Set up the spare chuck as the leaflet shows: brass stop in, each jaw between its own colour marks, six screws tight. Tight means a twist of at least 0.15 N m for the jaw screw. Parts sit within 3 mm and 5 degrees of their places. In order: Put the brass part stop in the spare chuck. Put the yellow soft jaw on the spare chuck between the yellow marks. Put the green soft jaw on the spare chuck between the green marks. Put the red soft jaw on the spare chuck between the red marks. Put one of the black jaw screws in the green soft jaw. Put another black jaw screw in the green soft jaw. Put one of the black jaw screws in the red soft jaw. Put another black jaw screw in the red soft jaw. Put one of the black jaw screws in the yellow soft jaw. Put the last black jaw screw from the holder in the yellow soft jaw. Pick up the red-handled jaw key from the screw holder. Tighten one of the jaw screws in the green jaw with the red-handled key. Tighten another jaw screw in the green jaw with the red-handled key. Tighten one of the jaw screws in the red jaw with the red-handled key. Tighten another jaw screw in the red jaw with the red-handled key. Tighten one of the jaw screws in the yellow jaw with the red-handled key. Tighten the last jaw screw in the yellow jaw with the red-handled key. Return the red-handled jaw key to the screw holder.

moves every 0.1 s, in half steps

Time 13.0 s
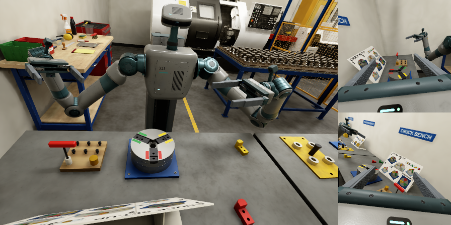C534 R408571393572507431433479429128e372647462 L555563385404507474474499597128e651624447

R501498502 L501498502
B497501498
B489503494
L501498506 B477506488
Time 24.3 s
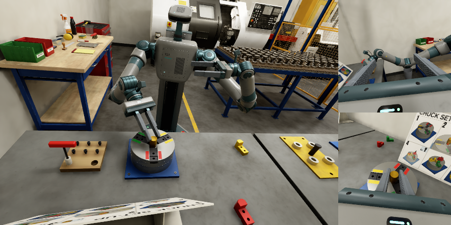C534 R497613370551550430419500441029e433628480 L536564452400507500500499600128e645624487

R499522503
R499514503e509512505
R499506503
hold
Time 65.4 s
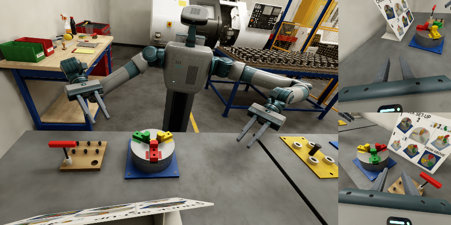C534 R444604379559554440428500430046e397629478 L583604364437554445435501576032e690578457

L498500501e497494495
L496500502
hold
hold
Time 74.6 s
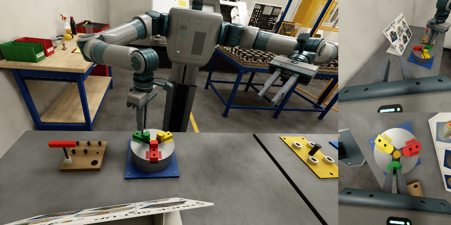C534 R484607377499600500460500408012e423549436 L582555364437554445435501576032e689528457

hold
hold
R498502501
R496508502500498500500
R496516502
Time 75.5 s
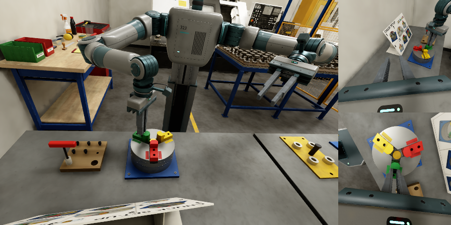C534 R484612377499600500461500408012e423551436 L582555364437554445435500576032e690528457

R499516503
R499508503
hold
hold
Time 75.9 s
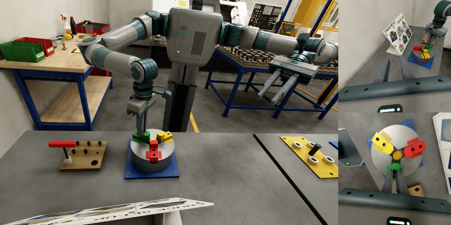C534 R484614377499600500461500408012e423552436 L582555364437554445435501576032e689528457

hold
R498500501499500498516
hold
hold
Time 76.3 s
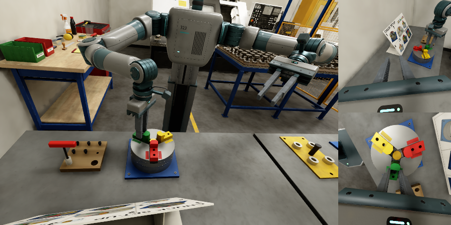C534 R484614377500600500461500408028e423553437 L582555364437554445435500576032e689528457

hold
hold
hold
R499474503
R493454503
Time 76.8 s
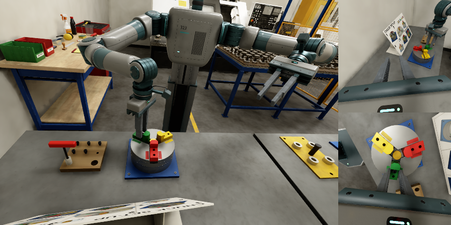C534 R484612377500600500461500408028e423552437 L582555364437554445435500576032e690528457

R469442503
R435454508
R402482508500502500500
R381514509
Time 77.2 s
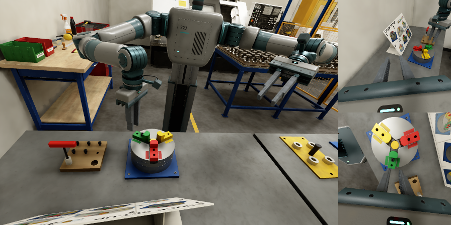C534 R472606378500600499461499408028e417548440 L583555364437554445435500576032e690528457

R372540508
R372552508
R378558508
R388562510
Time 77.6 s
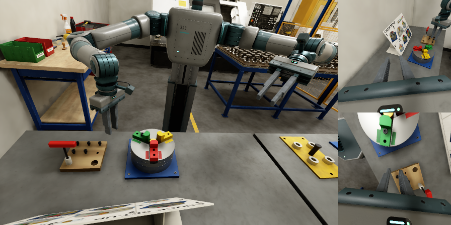C534 R451615378500600500460500408028e406550449 L582555364437554445435501576032e689528457

R407564508500502500500
R428562507
R456556505
R478544504
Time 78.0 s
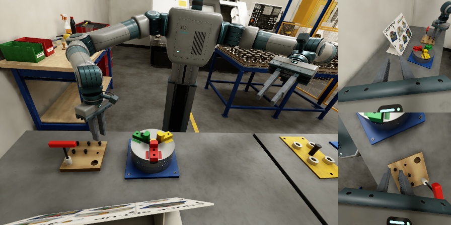C534 R439626379500600500460500409028e401554455 L582555364437554445435501576032e690528457

R493526503
hold
R501502502
hold
hold
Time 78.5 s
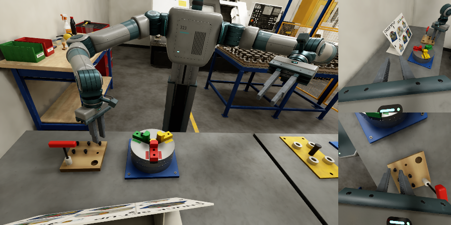C534 R439629379500600500460500409028e401555456 L582555364437554445435501576032e689528457

hold
hold
R501498502
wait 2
R500512500
R500526500
R500532500
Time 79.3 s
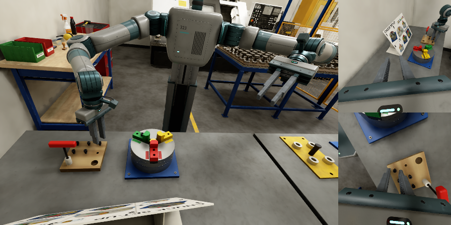C534 R439630379500600500460500408028e402556456 L582555364437554445435501576032e689528457

R500526500
hold
R500506504
L500498504
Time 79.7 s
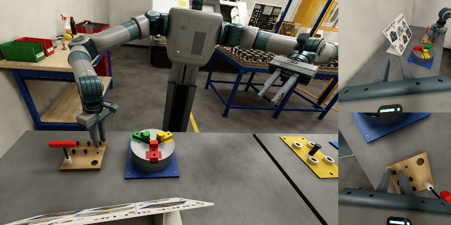C534 R439634379500600500460500408028e402558456 L582555364437554445435501576032e689528457

hold
hold
R499498503500498500472
hold
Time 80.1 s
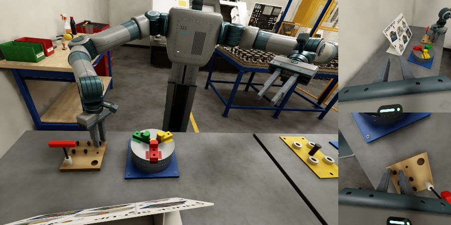C534 R439634379500600500460500408024e402558456 L582555364437554445435501576032e690528457

hold
hold
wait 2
R501478502
R501456502
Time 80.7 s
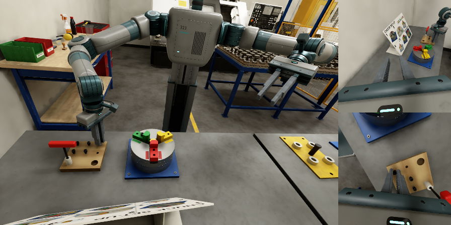C534 R439634379500600500460500408012e402558456 L582555364437554445435501576032e690528457

R509430500
R521418502
R547412501
R572414502
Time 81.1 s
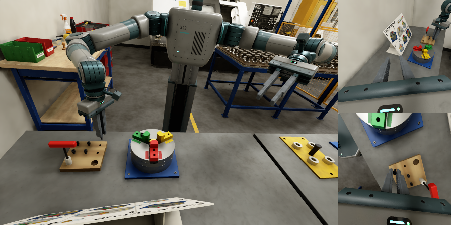C534 R444619379500600500460500408012e402552454 L582555364437554445435501576032e690528457

R591418502
R598424503
R605432504
R608438505
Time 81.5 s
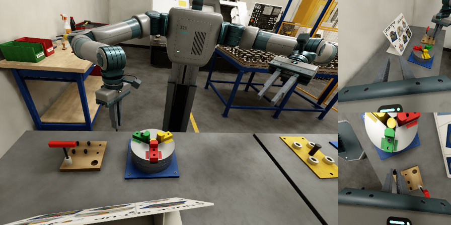C534 R461607379500600500460500408012e408548447 L582555364437554445435500576032e690528457

R605448504
R600462502
R579492503
R552518503
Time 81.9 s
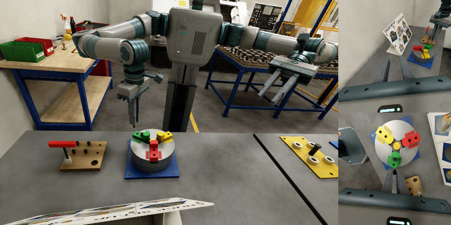C534 R477602379500600500460500408012e417546439 L583555364437554445435500576032e690528457

R526534504
R508534503
hold
R497510503
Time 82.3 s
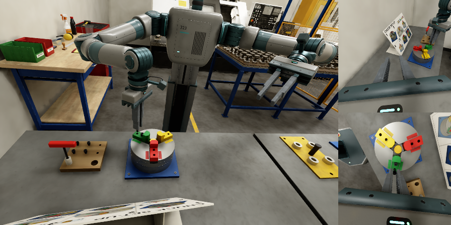C534 R479607379500600500460500408012e419549438 L582555364437554445435501576032e690528457

hold
R499500503
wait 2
R499502503
R497508503
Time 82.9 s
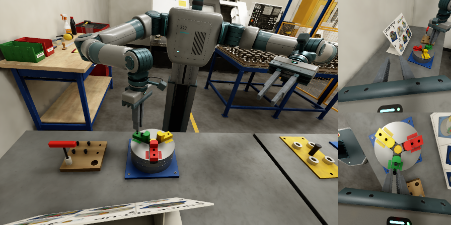C534 R479607379500600500460500408012e419549438 L583555364437554445435500576032e690528457

R497516503
R496520502
R498524501
R499526503
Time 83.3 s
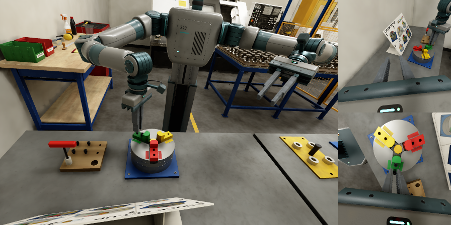C534 R479611379500600500460500408012e419551439 L583555364437554445435500576032e690528457

R499524503
R499516503
R499508503
R499502503
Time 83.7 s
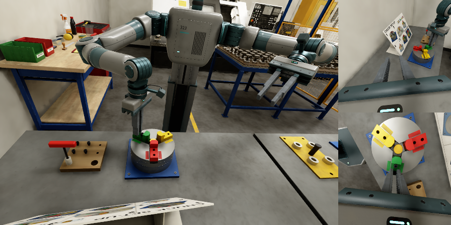C534 R479614379500600500460500408012e419553439 L582555364437554445435500576032e690528457

hold
hold
R499500503500500500516
hold
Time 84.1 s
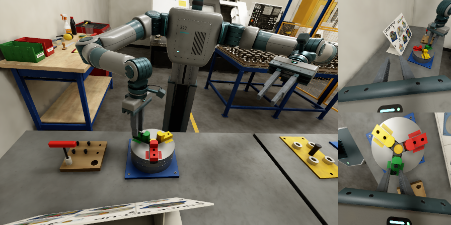C534 R479614379500600500460500408028e419553439 L583555364437554445435500576032e690528457

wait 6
R497498503
hold
hold
hold
R499476503
R494456501
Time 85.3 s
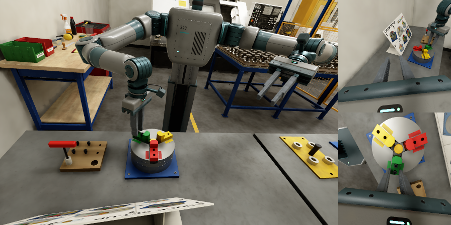C534 R479613379500600500460500408028e419553439 L582555364437554445435500576032e690528457

R473442495500506500500
R447450489500512500500
R416476481502522499500
R393502474500530500500
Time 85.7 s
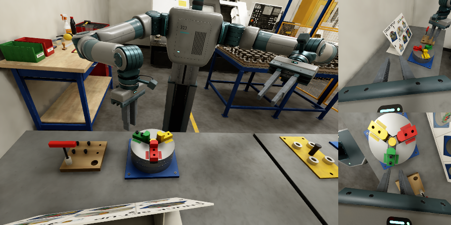C534 R470606377500600500453500412028e415548441 L583555364437554445435500576032e690528457

R383526470500536500500
R380538469500540500500
R383544470500540500500
R384548472498538501500
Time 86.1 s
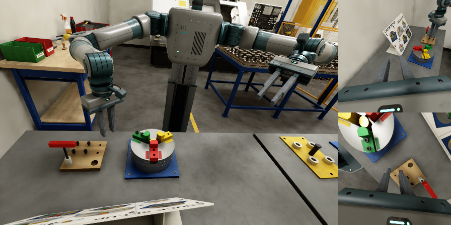C534 R450612371501600501434501425028e410549445 L582555364437554445435501576032e690528457

R391552473498536501500
R399556476498534501500
R418556480498528501500
R438556485498522501500
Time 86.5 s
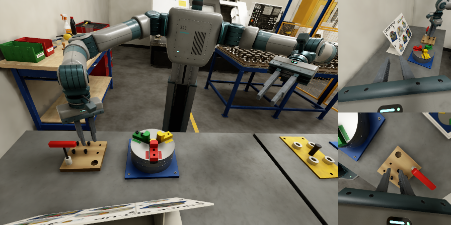C534 R434621367501600501422501438028e408552448 L582555364437554445435501576032e690528457

R464550493
R483540497
R496524500
hold
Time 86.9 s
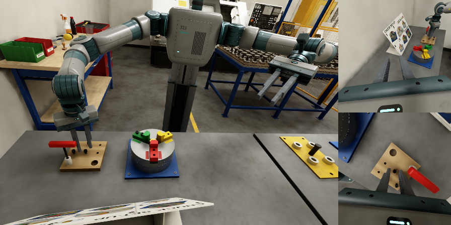C534 R430629366501600501419501442028e409555448 L582555364437554445435501576032e690528457

hold
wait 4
R502498504
hold
hold
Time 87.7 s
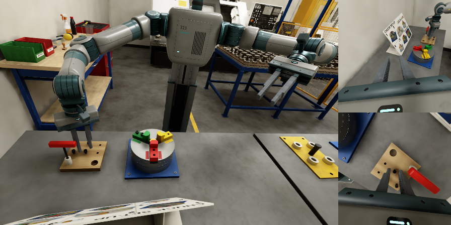C534 R430629366500600500419500442028e409555448 L582555364437554445435501576032e690528457

hold
R498512501
R498524501498502501500
R499530503
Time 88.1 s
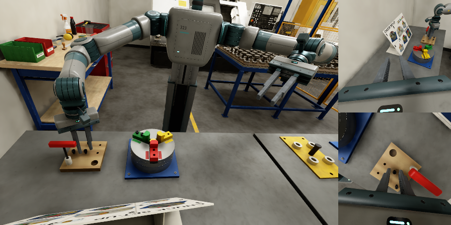C534 R430632366500600500418500442028e409556448 L582555364437554445435501576032e690528457

R499524503
R499514503500500500500
hold
hold
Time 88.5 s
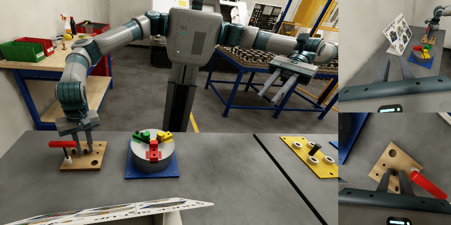C534 R430634366500600500418500442028e409558448 L582555364437554445435501576032e690528457

hold
R499498503500500500472
hold
hold
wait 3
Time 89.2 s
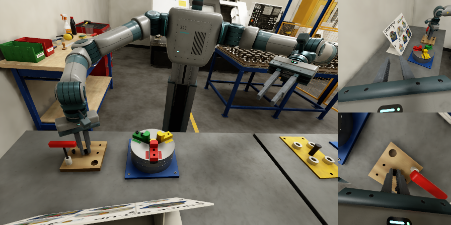C534 R430634366500600500418500442012e410558448 L582555364437554445435501576032e690528457

R499476503
R503454501
R513430500500502500500
R533420500500506500500
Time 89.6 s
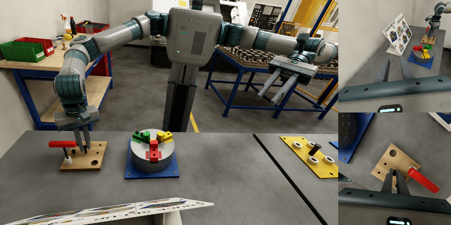C534 R431627365500600500418500443012e409555448 L582555364437554445435501576032e690528457

R562420496500514500500
R589426492500520500500
R607436488500524500500
R616444489500526500500
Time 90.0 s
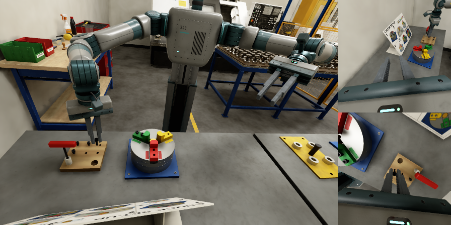C534 R446614364500600499412500453012e412550444 L582555364437554445435501576032e690528457

R618448488500528500500
R620452489502528499500
R620454489502528499500
R622456488499526498500
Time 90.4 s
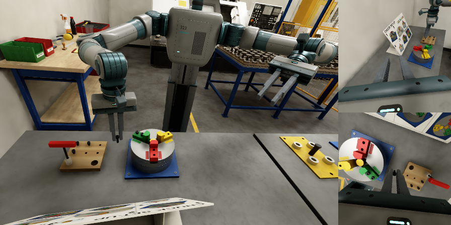C534 R466606361500600500405500469012e422548436 L582555364437554445435501576032e690528457

R622460488499526498500
R622464488499526498500
R618472490500526500500
R610484489500522500500
